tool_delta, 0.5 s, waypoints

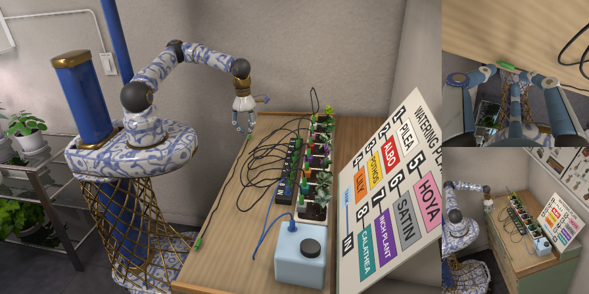R 37 593 1159, 1 100 -4, -45 -3 -89, 35, tips 0 -45 147, 13 8 146, -13 8 147. Base. Camera 661, -6 50 87, 99 11 0

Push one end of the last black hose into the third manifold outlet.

R503500517501499488499t500500500i500500500m500500500 B500500500
